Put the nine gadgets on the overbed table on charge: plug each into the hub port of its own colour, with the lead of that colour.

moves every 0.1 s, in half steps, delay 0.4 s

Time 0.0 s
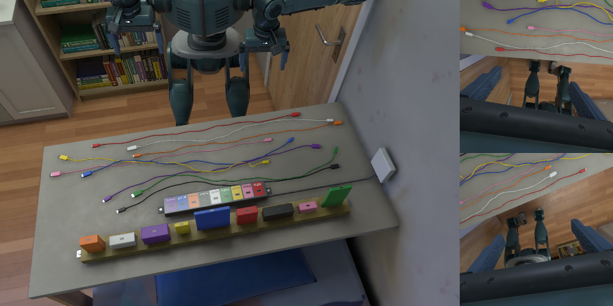C558 R434672443500600501400500497110e374631485 L521693446500600501400500497110e585650483

hold
B502498500
B507492499
B513485498
B519478497
B523472496
B526469495
B527468495
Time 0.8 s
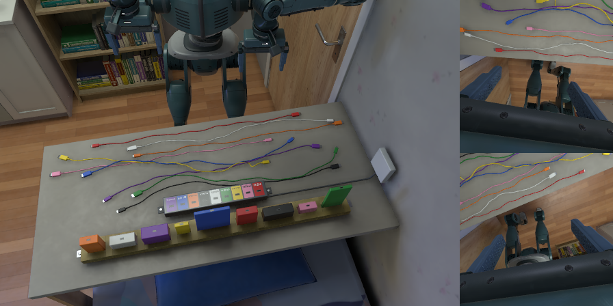C558 R432671441500600501400500497110e372631484 L519693445500600501400500497110e584650482

B526468495
B524471496
B521476497
B515482498
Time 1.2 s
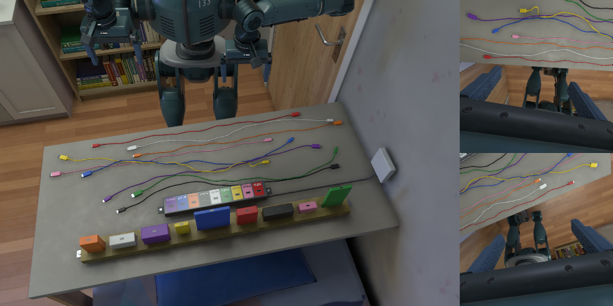C558 R418672431500600501400500498110e361631476 L506693433500600501400500498110e572650471

B509489498
hold
hold
hold
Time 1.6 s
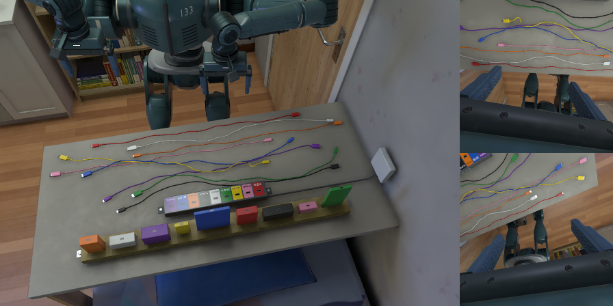C558 R405672421500600501400500500110e348631466 L493693422500600501400500499110e559650458

hold
hold
hold
hold
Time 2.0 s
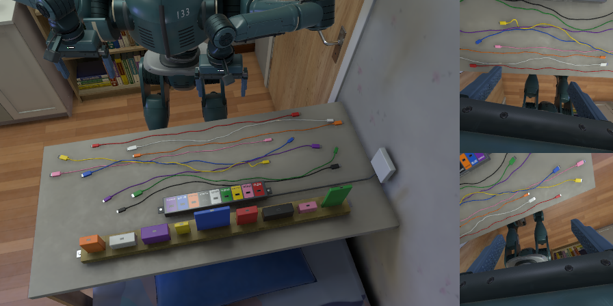C558 R404672420500600501400500500110e345631464 L491693421500600501400500499110e556650456

hold
L499500501
L494502503501498504500
L487502506505494509500
L480504510508488515500
L470504514510484520500e503502503
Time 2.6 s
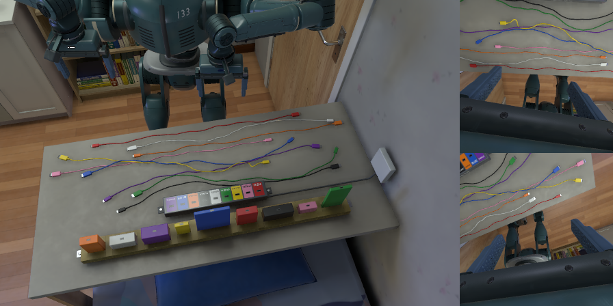C558 R404672420500600501400500500110e345631464 L491693421500600501400500499110e556650456

L461504519514480525500e505502506
L452500522520476531500e508506506
L446494524525470534500e510510505
L441486524529464538500e511512506
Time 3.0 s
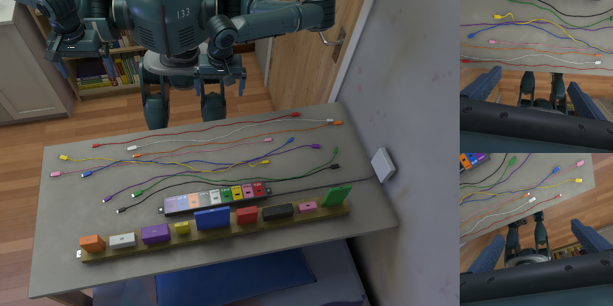C558 R404672420500600501400500500110e345631464 L488693422494600504400494495110e556651456

L437476522536458543500e514516506
L433464518543452545500e515514508
L433452510550446546500e514514509
L436440498559442547500e515516511
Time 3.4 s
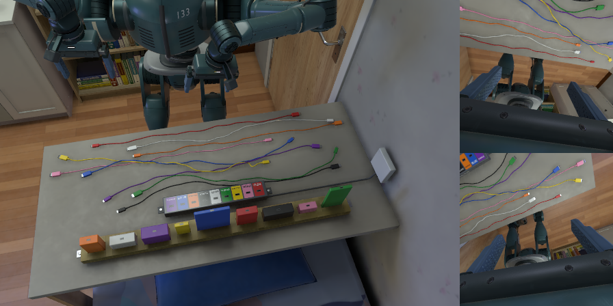C558 R404672420500600501400500500110e345631464 L478693427471595515407475474110e558652457

L444430483567440547500e515518511
L453422467574436549500e516518512
L467418446584432551500e519520515
L487420426592432551500e519522515
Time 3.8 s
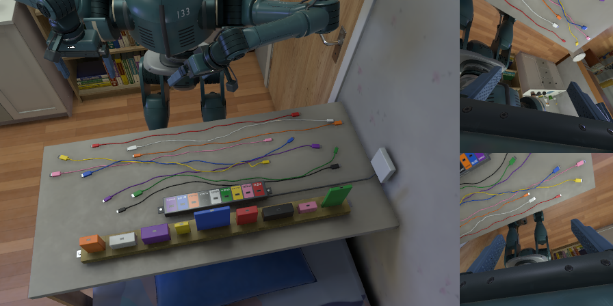C558 R404672420500600501400500500110e345631464 L464685431436573524434464434110e561655459

L509430406601432552500e518520516
L531446388606432555500e518522516
L553470377612434555500e518524516
L573500372616434557500e516522518
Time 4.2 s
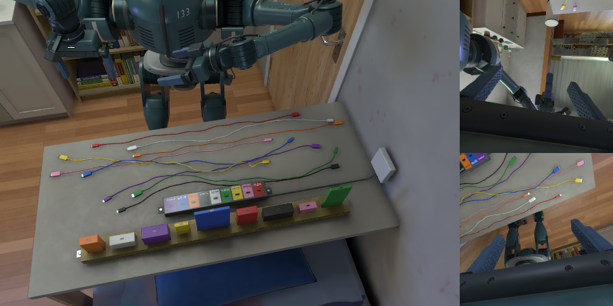C558 R404672420500600501400500500110e345631464 L453669423406532514484497401110e564658461

L591532374619434560500
L603566387620434561500
L612598406622434560500
L614626435622434560500
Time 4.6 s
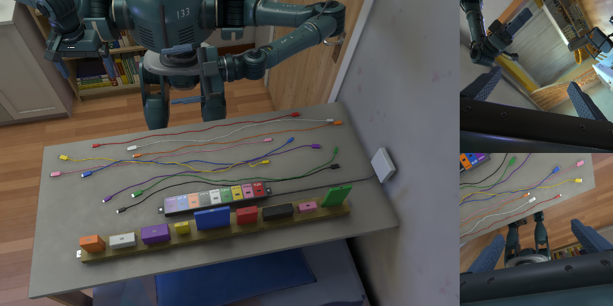C558 R404672420500600501400500500110e345631464 L459658400404497474517571431110e568663465

L611644467618434558500
L602656502614434554500
L592652533608434545500
L579636558599438532500
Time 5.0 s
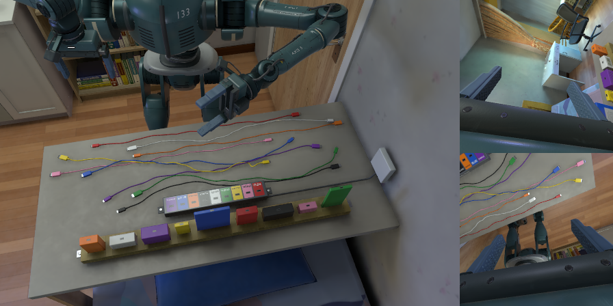C558 R404672420500600501400500500110e345631464 L481671376430506429488597519110e571667469

L570614571587444518500e506500516
L564590580575452508500e504494513
L558566582564458499500e504492513
L556550582556464493500e502492511
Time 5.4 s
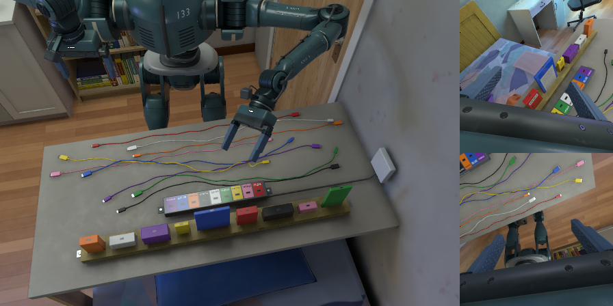C558 R404672420500600501400500500110e345631464 L503703375458550424434541563110e574672474

L551534580550468490500e501492510
L547522579547472490500e501490510
L540514577543476488500
L536508573540480488500
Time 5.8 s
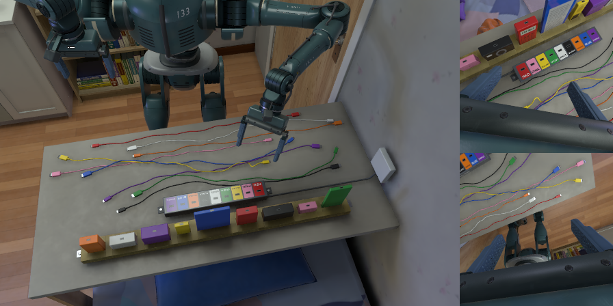C558 R404672420500600501400500500110e345630464 L517724392477584452411501545110e576672478

L532502565536482489500
L528498558530484489500e501490507
L523496552526488490500
L518494543522490491500
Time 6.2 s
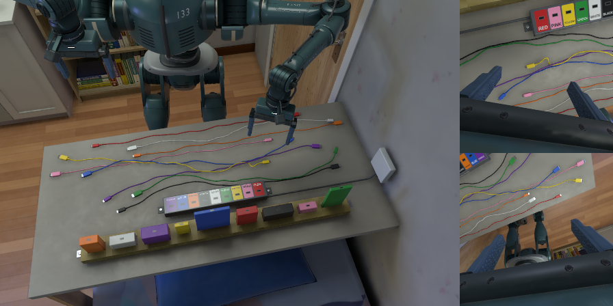C558 R404672420500600501400500500110e345631464 L527730410491598481403496524110e577671480

L515494535519492494500
L511494527514494495500
L508496517510496496500
L504498510
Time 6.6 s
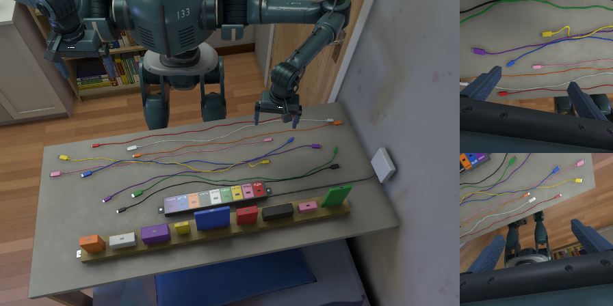C558 R404672420500600501400500500110e345631464 L533730423499600504401499511110e577670482

hold
hold
hold
hold
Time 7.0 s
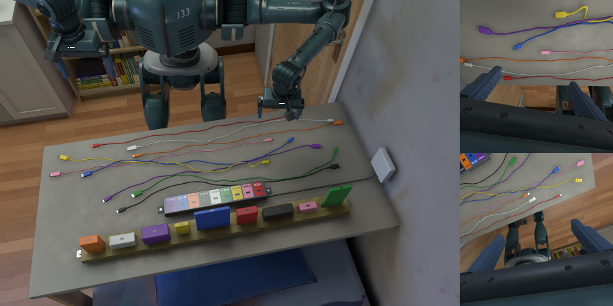C558 R404672420500600501400500500110e345631464 L536729430503599516400502506110e577670482

R506502500500502497500
R514504501502504493500
R523506501502504487500
R530508503504506483500e497502500
R539510505504510478500e497502500
R549508504506514473500e497504497
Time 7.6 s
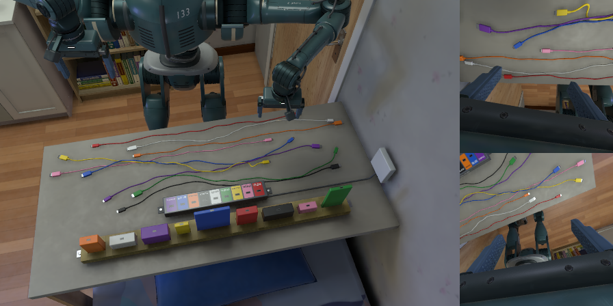C558 R404672420501600501400501500110e345631464 L536728430503599516400502506110e577670483

R556506506510516469500e495508494
R562502506513520464500e495510494
R569496505515524460500e493512495
R573492504518528457500e492512494
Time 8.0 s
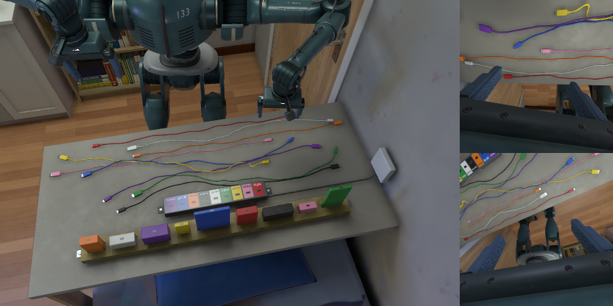C558 R410673420513599503401513506110e344631463 L536728430503599516400502506110e577670483

R576484501522532456500e492512494
R575474497526538452500e490514492
R573468491532542449500e489516494
R567460482536544448500e489516494
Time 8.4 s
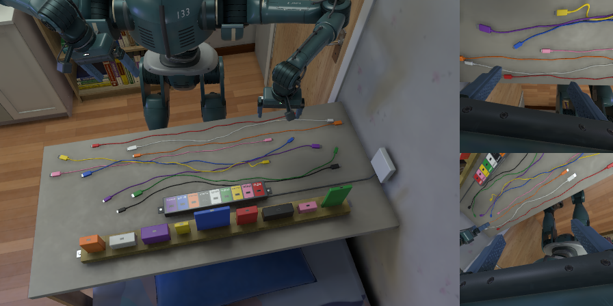C558 R424674421539592508410536522110e343633462 L536729430503599516400502506110e577670483

R561454472542548448500e490518492
R550452460549552447500e489518494
R536452448554556446500e489518494
R522456434558560448500
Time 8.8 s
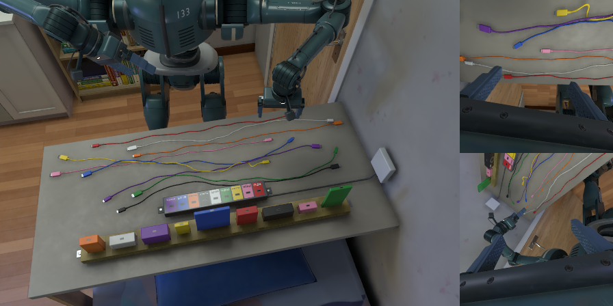C558 R440669421570571509437556554110e342636461 L536728430503599516400502506110e577670483

R505464422561562448500
R489478413565562449500
R469494406568564449500
R452514403569568454500
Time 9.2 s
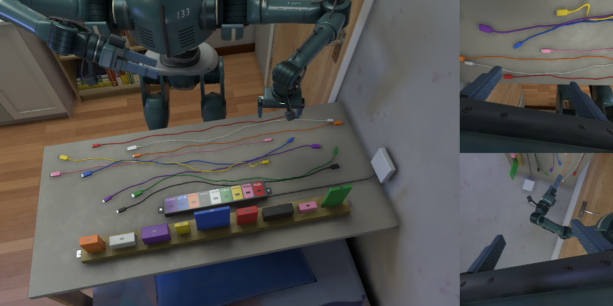C558 R452659412593538496486545588110e340639459 L536728430503599516400502506110e577670483

R435536405570570455500
R422556414570570458500e489520497
R409576423568572462500e487524495
R400592440565572465500e489520497
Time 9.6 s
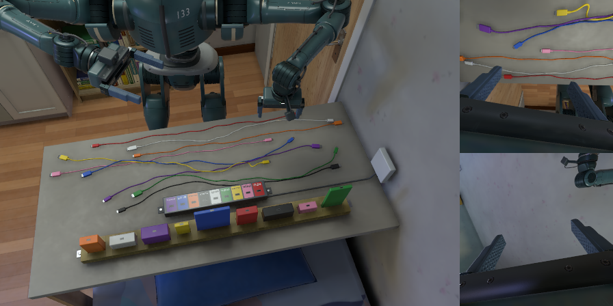C558 R450654394592512462539493592110e337644457 L536728430503599516400502506110e577670483

R396604460564572469500e490518498
R392612482562574473500
R389616503559574479500
R393616525556572484500
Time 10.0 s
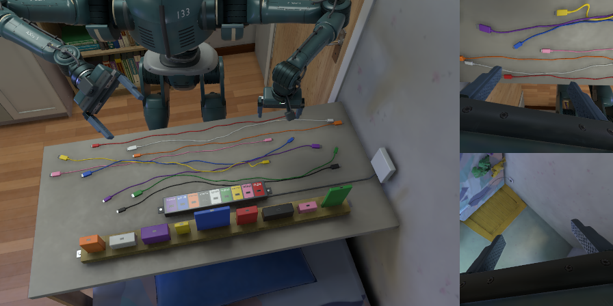C558 R433666375566517427565437543110e335648457 L536728430503599516400502506110e577670483

R397610542553568490500
R402602556548566494500e492518500
R409592569547564498500e490520498
R416578577542560502500e492516500
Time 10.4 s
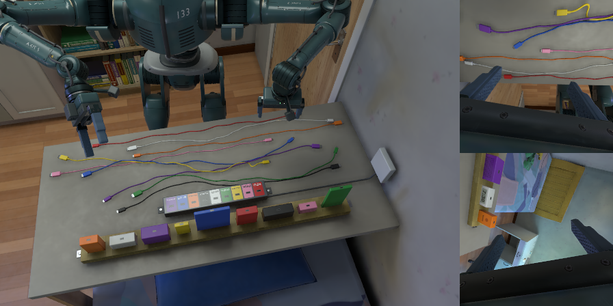C558 R410690370527546415554420474110e333652457 L536729430503599516400502506110e577670483

R424562580538554506500e493512501
R432550580533548510500e497510500
R440540579532544511500e496510501
R447530575528540513500e497510500
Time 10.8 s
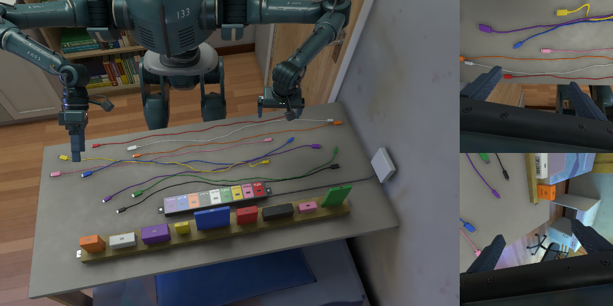C558 R389712382492575434523437426110e331656457 L536728430503599516400502506110e577670483

R457520569525534513500e496512498
R465512559522528512500
R471506551518522511500
R477504543515518511500
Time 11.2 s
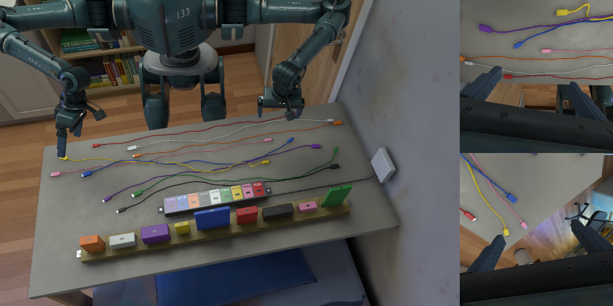C558 R374724400467587464494460409110e329659457 L536729430503599516400502506110e577670483

R483502532511514509500
R488500522508510506500
R492500512
hold
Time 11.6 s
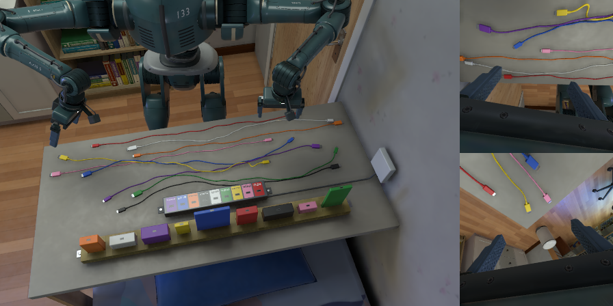C558 R366727413454588487477474406110e328661458 L536728430503599516400502506110e577670483

hold
hold
R509502492501494504460 L511502498506500497460
R521506484503486506460 L526506496511504498460
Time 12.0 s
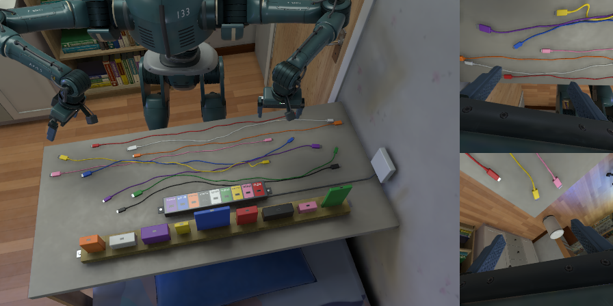C558 R363727418450586496471479407110e328661458 L536728430503599516400502506110e577670483

R543512469505480509460 L546516491517506498460
R560516456507476510460 L566522486521508497460
R575522446507474510460 L586526481523508495460
R582526439505474509460 L596530481523508495460e492512470
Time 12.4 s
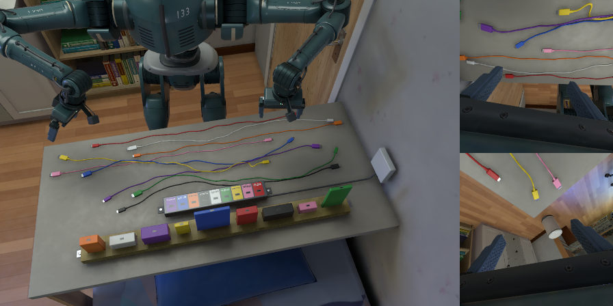C558 R364728418448585495474479406104e329661457 L538729430504598519400503507103e577670482

R584528437504476510460 L597532479523508495460e490518466
R585528436504476510460 L597534479523510495461e485514457
R587528438505474509468 L597538479521510497500e480508451
R585530439507474510500 L596540481520510495500e474512442
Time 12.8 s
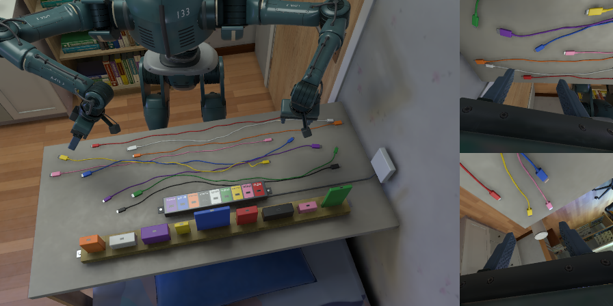C558 R377732408443582489493482402068e342660444 L553734426507594534401503513067e576670478

R582534439507474510500 L587542483522510494500e468518438
R582536439505474509500 L576542482522510494500e464534433
R575538443504474510500 L559542484522508494500e459544437
R566538451505474512500 L540540491521508497500e458548441
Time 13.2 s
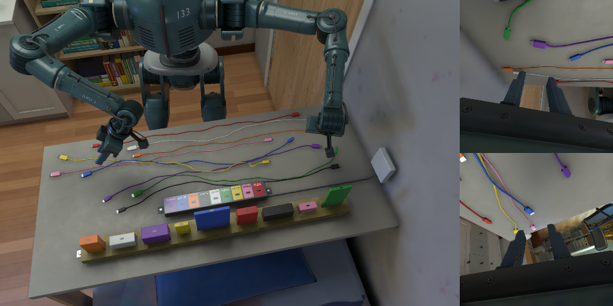C558 R396738394440578482512486402032e363664431 L574741422512587549402502520031e572672469

R550538460507474510500 L522530494519508497500
R535534471505474509500 L509520498513508496500
R519526483502478509500 L501510499507504496500
R507520493503482506500
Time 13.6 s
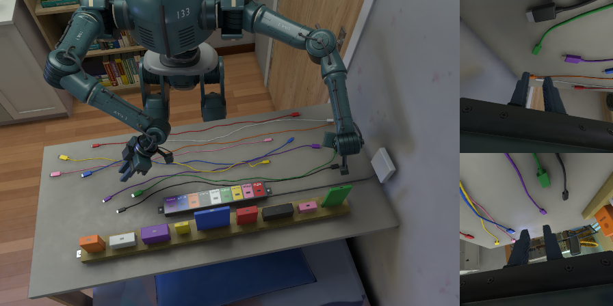C558 R414746382438574473532493405023e384671425 L589750419518577562403501526024e565679455

R501510499503490503500 L500500500500500500500
R500504500 L500500500
hold
hold
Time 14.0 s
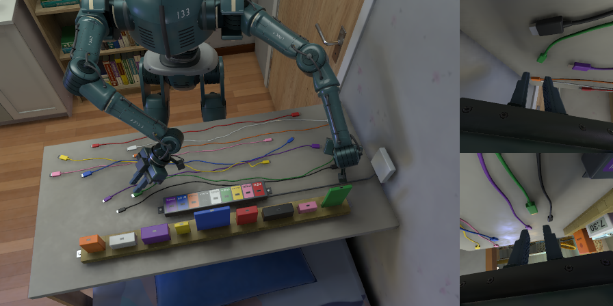C558 R421753376438571465548499412023e395678424 L591754419522571567405501530024e558686448

R500516500 L499516501500508500500
R500530500 L497532503501514501500
R500536500 L499538501503518500500
R500532500499502499500 L499532499501516501500
R500522500 L500522500500510500500
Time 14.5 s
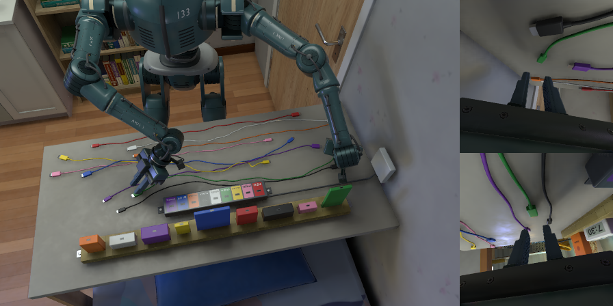C558 R421754376439571464550500414023e395679424 L591754418521571567405501530024e558686448

R500512500 L500514500500504500500e501512504
R500506500
hold
hold
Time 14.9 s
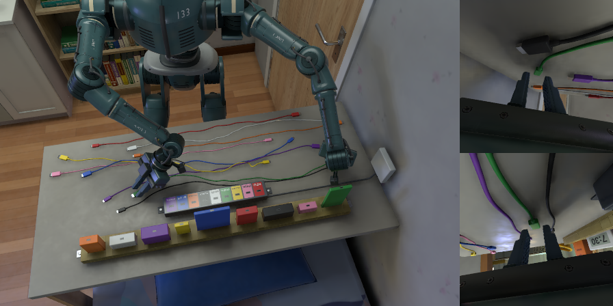C558 R421761376439571465550500413023e396683424 L591761419529570565409499541024e558688448

R500498500500500500477 L500500500500500500477
R500500500
hold
hold
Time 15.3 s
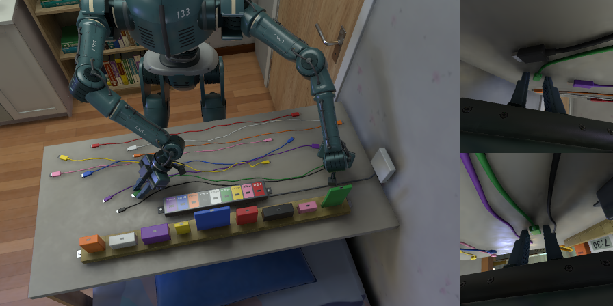C558 R421763376439571464550499413023e396685424 L591763419530570565409499542024e559690448

hold
hold
R501492499 L500494500
R503482500 L500486500
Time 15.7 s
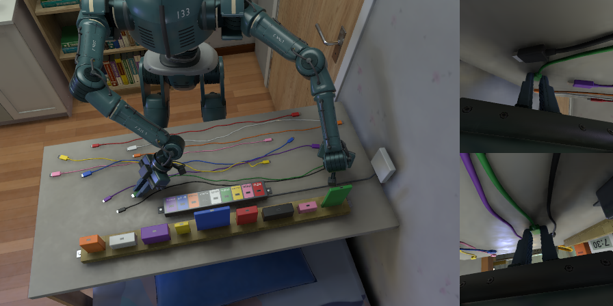C558 R421762376439571464550499413014e396685424 L591763419530570565409499542011e559690448

R506462500496506493500 L499472499493498501500
R510446499495512486500e486462499 L500458497486496502500
R514432498492518480500e483450502 L502446496480492502500
R517426498488524475500 L500442494476492503500
R519424497487526474500 L499438493474492504500
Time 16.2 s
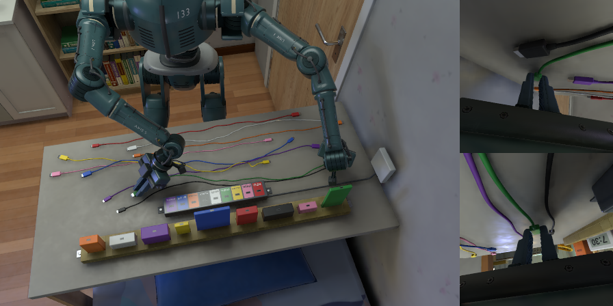C558 R421760376439571465549499413014e396684424 L591761419530570564409500542010e559689449

R520424495488524475500 L500438492476492503500
R523426493488522475500 L501440489476492503500
R525426488487524474500 L499442487476492503500
R529428487489524473500e498464507 L501442486474492504500
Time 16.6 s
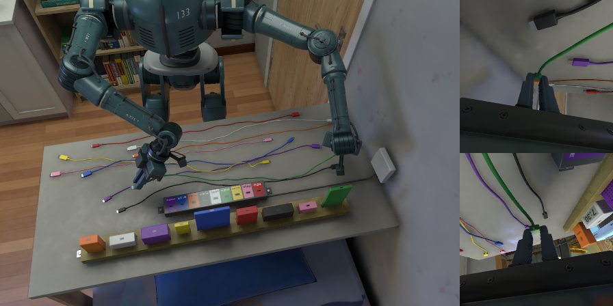C558 R424745376446578468534485407014e392674424 L591749418525581553407504538010e566681457

R535430485489524473500 L501442483474492504500
R539434481487524474500 L501442477476492503500
R541438479487524474500 L501444475476492503500
R546442477487522474500 L501446472473492503500
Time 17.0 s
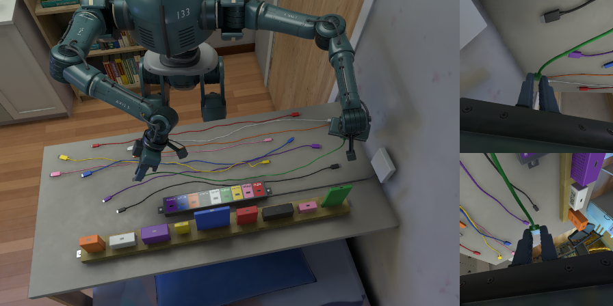C558 R430728374457585469513472405014e389667425 L590736415521590539405509531010e572675467

R551444476487522474500 L502448469473492503500e502482511
R555448477488524475500 L503452465476492503500
R559454479488524475500 L502454460476492503500
R566462481487524474500 L502456458474492504500
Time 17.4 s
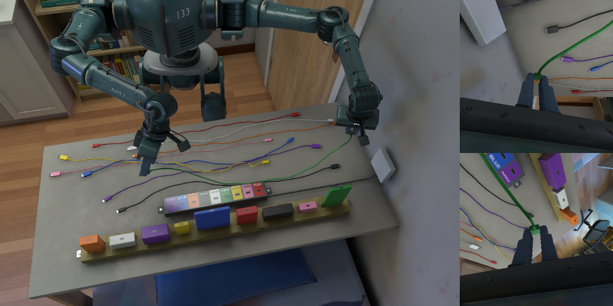C558 R438714370469590468489464408014e391661427 L591723410516596521403511523010e574672472

R570466485487524474500 L501456459474492504500
R573474488487522474500e556494514 L498456456474492502500
R577482490486522475500 L494458454474492502500
R580492495484524474500 L488460454473492503500
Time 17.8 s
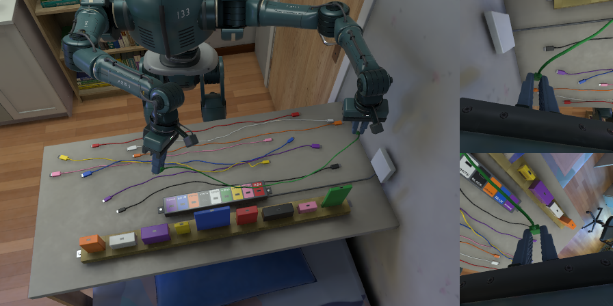C558 R451703365480592465466460415014e400660428 L591713402513599503402512514010e574669474

R581504500487524474500 L484464455474492504500
R575520502487522474500 L472470458474492504500
R569536508487522474500 L464480460473492503500
R557552513487522474500 L460490458473492503500
